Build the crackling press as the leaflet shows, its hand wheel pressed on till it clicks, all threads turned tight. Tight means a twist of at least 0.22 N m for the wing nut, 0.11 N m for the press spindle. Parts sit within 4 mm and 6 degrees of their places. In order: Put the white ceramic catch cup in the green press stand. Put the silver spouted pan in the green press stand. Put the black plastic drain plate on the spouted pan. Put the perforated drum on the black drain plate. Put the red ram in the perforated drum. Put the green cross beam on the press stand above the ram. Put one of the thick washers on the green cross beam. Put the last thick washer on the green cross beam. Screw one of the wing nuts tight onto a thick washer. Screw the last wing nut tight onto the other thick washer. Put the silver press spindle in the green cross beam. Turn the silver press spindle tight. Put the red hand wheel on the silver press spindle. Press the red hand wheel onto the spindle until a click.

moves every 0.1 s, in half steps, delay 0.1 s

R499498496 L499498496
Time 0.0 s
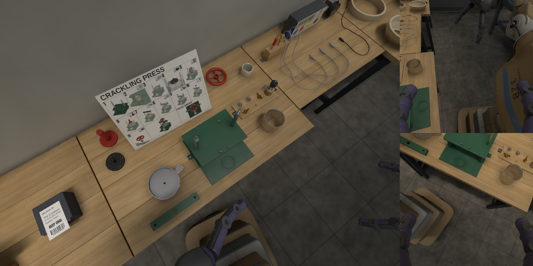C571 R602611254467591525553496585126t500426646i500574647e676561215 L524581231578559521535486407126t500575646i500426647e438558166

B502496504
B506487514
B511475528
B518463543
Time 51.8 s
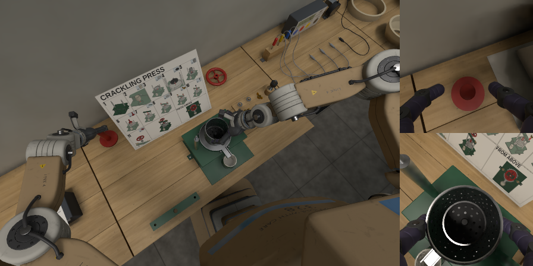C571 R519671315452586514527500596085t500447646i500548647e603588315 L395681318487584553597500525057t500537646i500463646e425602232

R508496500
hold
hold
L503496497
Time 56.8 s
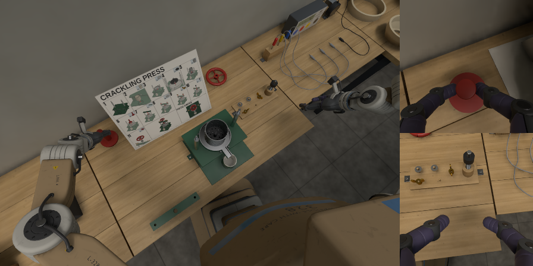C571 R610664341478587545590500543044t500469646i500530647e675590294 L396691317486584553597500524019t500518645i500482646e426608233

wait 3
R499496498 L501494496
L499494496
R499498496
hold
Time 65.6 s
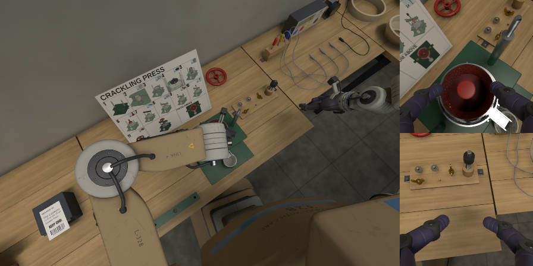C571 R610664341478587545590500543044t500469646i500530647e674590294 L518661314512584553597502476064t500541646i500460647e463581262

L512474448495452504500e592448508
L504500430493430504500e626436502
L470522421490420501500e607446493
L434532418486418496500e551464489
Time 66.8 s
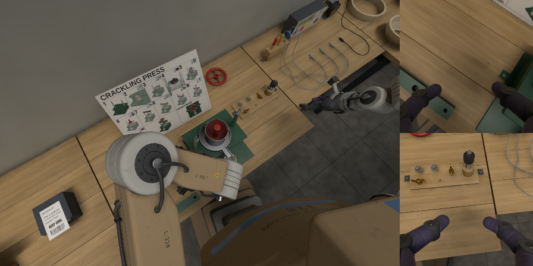C571 R610664341478586545590500543044t500469646i500530647e674590294 L485682266460592506516501599066t500542646i500459647e479578265

L469558397498402513500
L470554394500408508500
L475550409501428504500
L479550431502448501500
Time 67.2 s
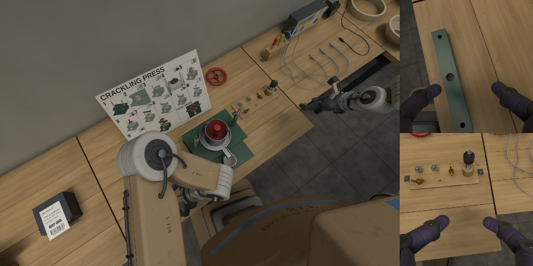C571 R610664341478587545590500543044t500469646i500530647e674590294 L479693245459589479455501589066t500542646i500459647e473592268

L489546462502472501500
L495538485502490499500
L501522496
hold
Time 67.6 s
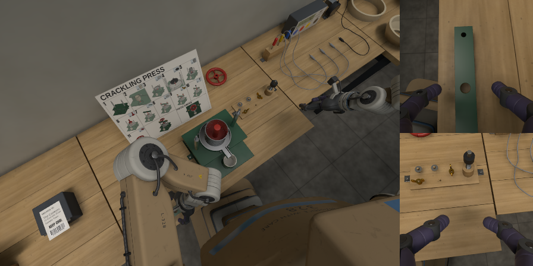C571 R610664341478587545590500543044t500469646i500530647e674590294 L478702240462589475444500583066t500542646i500459647e470601268

hold
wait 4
L500500500
hold
L499498498
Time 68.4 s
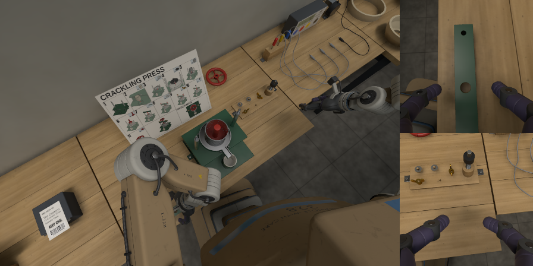C571 R610664341478587545590500543044t500469646i500530647e674590294 L478702241462589475445500583066t500542646i500459647e470601268

hold
L499500496t500495500i500505500
L499508496
L500518494t500495500
L500526494t500495500i500505500
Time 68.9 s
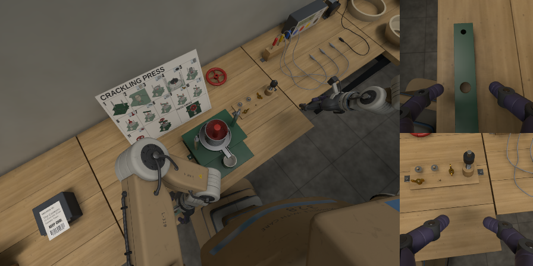C571 R610664341478587545590500543044t500469646i500530647e674590294 L478704240462589475444500583057t500537646i500463647e471602268

L500532494t500495500i500505500
L499528496500500500500t500495500i500505500
L499520496t500495500i500506500
L499510498t500495500i500506500
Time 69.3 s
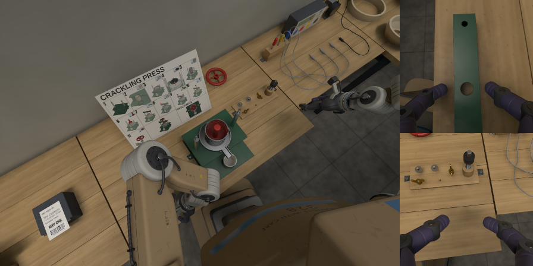C571 R610664341478587545590500543044t500469646i500530647e674590294 L478709240462589475444500583046t500531646i500469647e471608268

Lt500495500i500506500
Lt500495500i500506500
Lt500495500i500506500
Lt500495500i500506500
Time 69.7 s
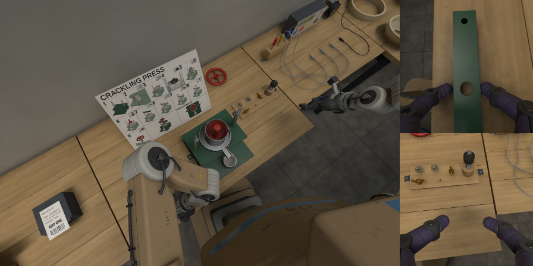C571 R610664341478587545590500543044t500469646i500530647e674590294 L478710240462589475444500583033t500525646i500476647e471608268

Lt500500499i500506500
Lt500493498i500511497
Lt500478491i500531485
Lt500465483i500546471
Lt500463480i500549466
L499496498t500463480i500549466
L499484498
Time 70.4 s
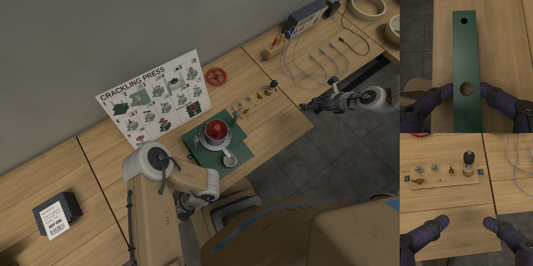C571 R610664341478587545590500543044t500469646i500530647e674590294 L478710240462589475444500583027t500522645i500479646e471609268

L501470498
L499460498i500550466
L501456498
L499468498
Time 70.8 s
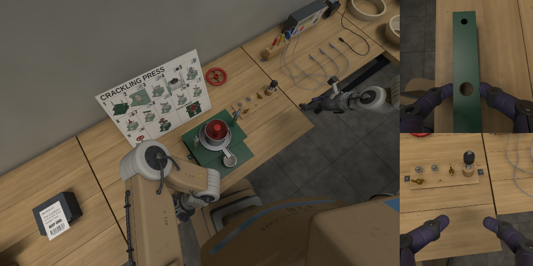C571 R610664341478587545590500543044t500469646i500530647e674590294 L478705240462589475444500583027t500522645i500479646e471604268

hold
L499492498
hold
L500492500
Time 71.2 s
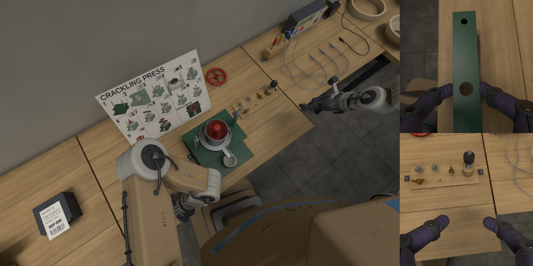C571 R610664341478587545590500543044t500469646i500530647e674590294 L479703240462589475444500583027t500522645i500479646e470602268

L504482507500508500500
L510466518500520500500
L520444534500538500500
L529424548500554500500e559418503
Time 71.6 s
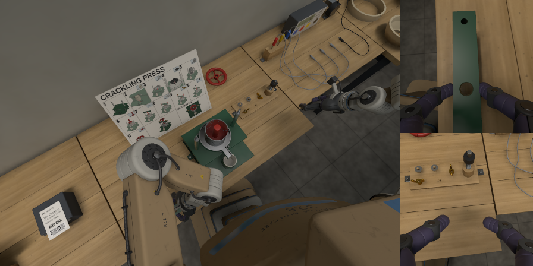C571 R610664341478587545590500543044t500469646i500530647e674590294 L480698244459589480456500590027t500522645i500479646e474597269

L535406561500568500500e569396492
L537394568498576501500e560386478
L538390570498580501500e540388465
L534388571498582501500e531380449
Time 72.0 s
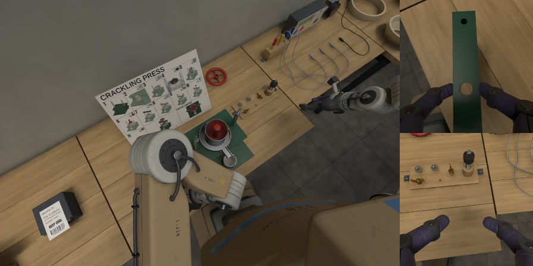C571 R610664341478587545590500543044t500469646i500530647e674590294 L487681257454589499499501600027t500522645i500479646e486575265

L534388571498582501500e515388439
L534386571498582501500e491404436
L533392569501588502500e467422437
L532396572501596502500e446438439
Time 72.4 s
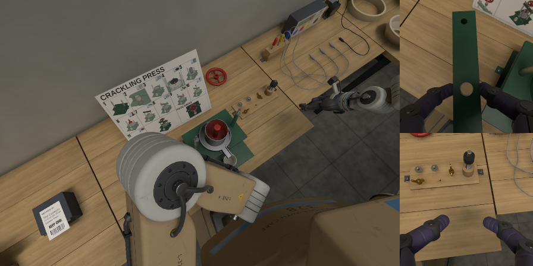C571 R610664341478587545590500543044t500469646i500530647e674590294 L494659272461589523554502584027t500522645i500479646e485555253

L531412570502600499500e425460445
L531426568503602497500e407484455
L531448568503602497500e400512472
L536468571501602498500e403534489
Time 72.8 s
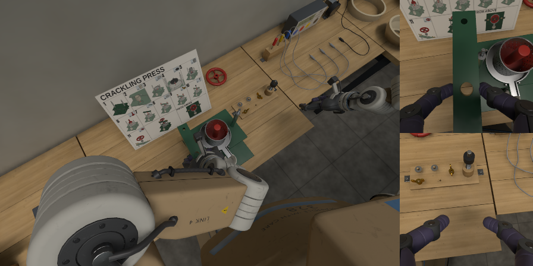C571 R610664341478587545590500543044t500469646i500530647e674590294 L501643287485589544596501530027t500522645i500479646e467550243

L539486574499602498500e416552504
L540492578499604498500e436558515
L539494576501602498500e463554522
L540492572501596498500e493544531
